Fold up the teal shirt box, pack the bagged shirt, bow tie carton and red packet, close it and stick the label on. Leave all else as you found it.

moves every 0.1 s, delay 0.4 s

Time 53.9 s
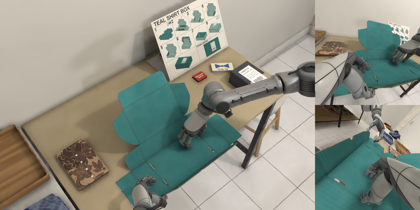C549 R539779444505600505422507437056t513515634i525586636m506587635r489587631e638700456 L501771386556571544562500421057t513486634i525413635m506413635r488413631e484711259

L529497525e505518524
Rm500500501 L535503516e510525516
Ri501499500 L536507507t500498500e512525509
Ri501499501 L524505502
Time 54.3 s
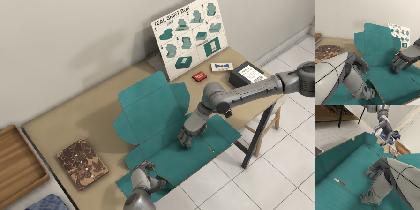C549 R539779444505600505422507437056t513515634i525586635m506587635r489587631e638700456 L501766399556571543562500421057t512487634i525413635m506413635r488413631e479709271

Rm501499500 L506501500
L482496496
L464493492t500501500
L463493488503503503500t500502500
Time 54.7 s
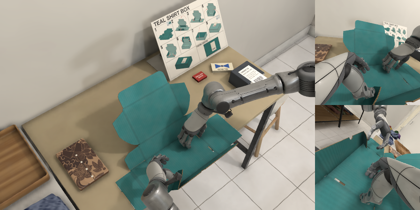C549 R539779444505600505423507437056t513515634i525586635m506587635r489587631e638700456 L514767405556571543562500421054t513484634i525413635m506413635r488413631e482717278

L472496485506506507500
Ri500499500m499500500 L479497483508509511500
L482498482509510512500
L482499481510510512500
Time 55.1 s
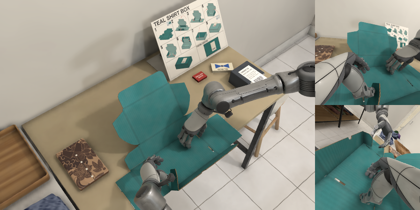C549 R539779444505600505422507437056t513515634i525587636m507586635r489587631e638700456 L506766403555571544561501421054t513483634i525413635m506413635r488413631e481714276

L483500481510510512500
L483499481510510512500
Ri501499501m500501500 L484499482509510512500
L486500486508509511500
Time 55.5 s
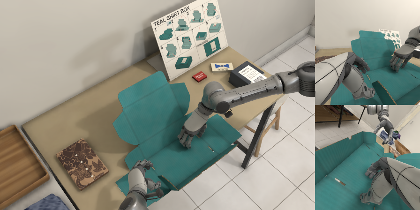C549 R540779444505600505422507437056t513515634i524587635m506586635r489587631e638700456 L497765396551574545551516416055t513485634i525413635m506413635r488413631e480709268

L488500491507508510500
L491500499507508508500
L493500506507507508500
Ri502499501 L493500512507508510500
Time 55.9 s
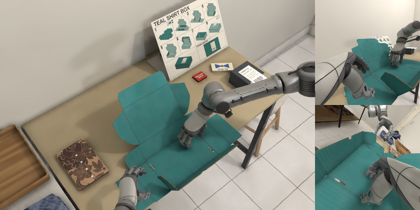C549 R540779444505600505422507437056t513515634i524587635m506586635r489587631e638700456 L489765387543576549531538413055t513485634i525413635m506413635r488413631e483710260

L493500516508509511500
L492500517509510512500
L493501517510510512500
Ri501499501 L492500517510510512500e501514525
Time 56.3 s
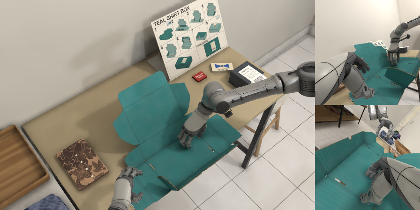C549 R540779444505600505422507437056t513515634i524587635m506587635r489587631e638700456 L484765387538576552515550415055t513485634i525413635m506413635r488413631e484712260

L492500517509510513500e501512527
L492500517509510513500e500509528
L492501517509510512500
L492501518509510512500
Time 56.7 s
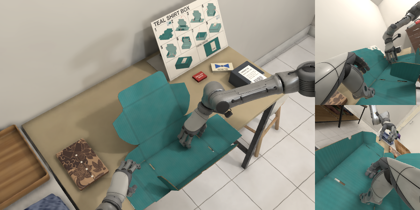C549 R539779444505600505422507437056t513515634i525587635m506587635r489587631e638700456 L481765393534575556496561421055t513485634i525413635m506413635r488413631e484716268

L492500518509510513500
Ri501499500 L492501517509510513500
L492501517509510512500
L492501517509510512500
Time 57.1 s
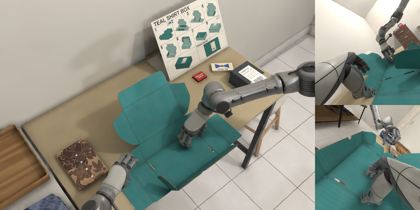C549 R539779444505600505422507437056t513515634i525587636m506587635r489587631e638700456 L477766401529573562473568432055t513485634i525413635m506413635r488413631e484720279

L493501516509510512500
L496500510505506508500
Rm500500501 L499499504
L501499500500500500500
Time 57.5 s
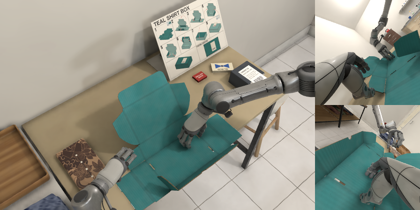C549 R539779444505600505422507437056t513515634i525587635m506587635r489587631e638700456 L472766409525568568448569450055t513485634i525413635m506413635r488413631e484722292

Ri500498501 L501499500
hold
L501500502500500501500
Rm501500500 L499503506502502503500
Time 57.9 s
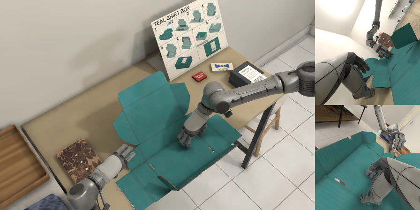C549 R539779444505600505422507437056t513515634i525587635m506587635r489587631e638700456 L470766412524566571439567459055t513485634i525413635m506413635r488413631e485722302

L497506511503504504500
L499508513502503503500
L502509513501501502500
L508507511
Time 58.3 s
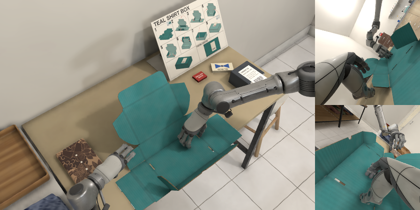C549 R539779444505600505422507437056t513515634i525587635m506587635r489587631e638700456 L470767413524566571438567459055t513485634i525413635m506413635r488413631e485722303

L513502512
L517499511
L519496509
L520492502
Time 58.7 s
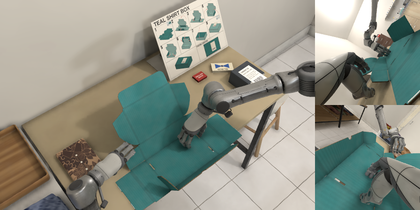C549 R539779444505600505422507437056t513515634i525587635m507587635r489587631e638700456 L469770418525564573434566464055t513485634i525413635m506413635r488413631e488723313

Rm499500500 L520488495
L523483490
L527481491
Ri501499500 L530483498
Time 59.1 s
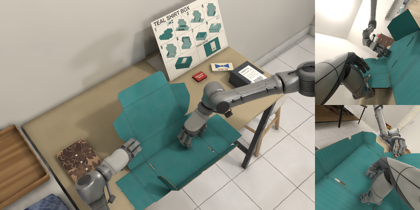C549 R540779444505600505422507437056t513515634i525587635m507587635r489587631e638700456 L476770422524565573434566464056t513486634i525413635m506413635r488413631e489724313

L530487507t500498500
L529491520
Ri501499501 L527497530
L522505536t500497500
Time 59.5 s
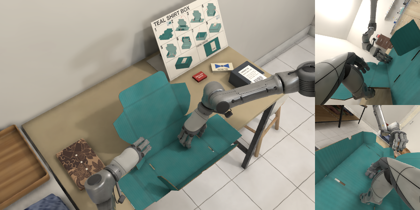C549 R540779444505600505422507437056t513515634i524586635m506586635r489587631e638700456 L486763419524565572434565463057t513486634i525413635m506413635r488413631e486723301

Rm501501500 L517511534
L510509522t500497500
L503503506
L496493489
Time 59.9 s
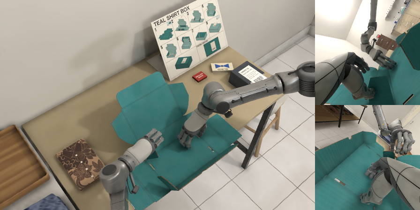C549 R540779444505600505422507437056t513515634i525587635m506586635r489587631e638700456 L497761428524565572434566463057t513486634i525413635m506413635r488413631e487724303

Ri501498501 L491487477
Rm499499500 L486488472
L483493472t500501500
L480498474t500502500
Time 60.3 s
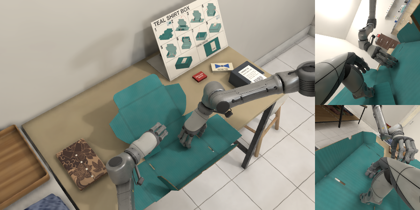C549 R540779444505600505422507437056t513515634i525587635m507587635r489587631e638700456 L500763435524565572434566464054t513483634i525413635m506413635r488413631e491726313

L478502476
L479503479499499499500
L481503481499497498500
L488501481498492495500
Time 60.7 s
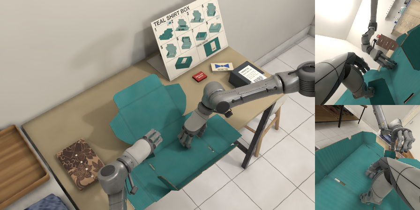C549 R540779444505600505422507437056t513515634i525587636m506587635r489587631e638700456 L494759424524564573434566463054t513483634i525413635m506413635r488413631e486724302

L494498480497488492500
L499496478496486491500
L499495477496484491500
L499495477497484490500
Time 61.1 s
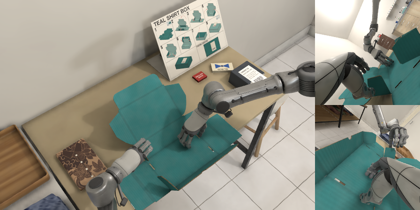C549 R539779444505600505422507437056t513515634i525587636m506586635r489587631e638700456 L485761415523565573437567461055t513485634i525413635m506413635r488413631e485723295

L498495477497484490500
L499495477497484490500
Ri501499500 L499495477496484490500
L499496477497485491500
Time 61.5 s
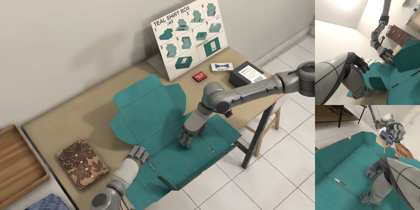C549 R539779444505600505422507437056t513515634i525587636m506586635r489587631e638700456 L484759406517566573453571447055t513485634i525413635m506413635r488413631e487724279

L500497479497486492500
L503503480498488494500
L507509480499490497500
Rm501501501 L513519474500490499500
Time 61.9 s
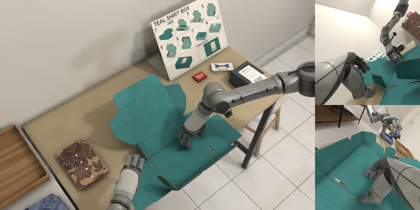C549 R540779444505600505422507437056t513515634i525587635m506586635r489587631e638700456 L482757395509568573482573434055t513485634i525413635m506413635r488413631e492727263

L518526468500489500500
L521530465500488500500
L520529466501488500500
L514524476501492501500
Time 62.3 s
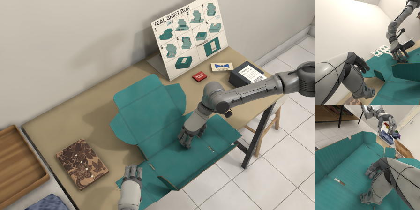C549 R539779444505600505422507437056t513515634i525587635m506586635r489587631e638700456 L483760386502570572499572430055t513485634i525413635m506413635r488413631e501732251

L508519488502496501500
Ri501498501 L503518498503500501500
L500519503504502501500
L500512504503502500500
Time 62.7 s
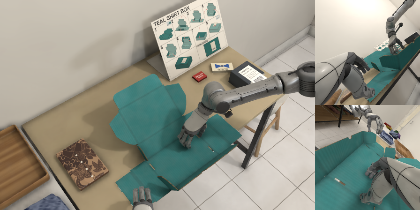C549 R540779444505600505422507437056t513515634i525587635m506586635r489587631e638700456 L491772371490569572511572432055t513485634i525413635m506413635r488413631e525744240

hold
Ri500498501 L501499501500500500500
hold
Rm500502500 L500500501
